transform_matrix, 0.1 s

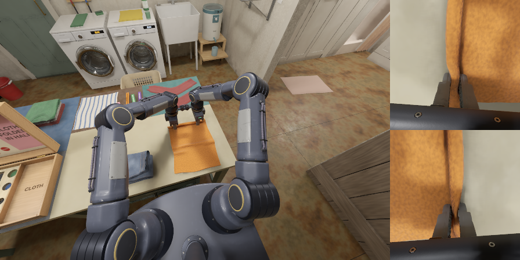R 567 -189 835, -5 0 -100, 100 -2 -5, 11. L 575 -44 835, -4 0 -100, -99 10 4, 13. Base. Head -16 56. Camera 42 -21 1556, 54 -16 -83, -28 -96 0
right matrix: 0.022 0.998 -0.051 0.567 1.000 -0.022 -0.002 -0.189 -0.003 -0.051 -0.999 0.835; gripper: 0.011
left matrix: -0.101 -0.994 -0.045 0.575 -0.995 0.101 0.001 -0.044 0.004 0.044 -0.999 0.835; gripper: 0.013
base: 0.000 0.000 0.000
head: -0.282 0.971

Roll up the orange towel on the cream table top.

right matrix: 0.022 0.999 -0.045 0.565 1.000 -0.022 -0.003 -0.189 -0.004 -0.045 -0.999 0.832; gripper: 0.009
left matrix: -0.101 -0.994 -0.045 0.573 -0.995 0.101 0.001 -0.043 0.004 0.045 -0.999 0.831; gripper: 0.011
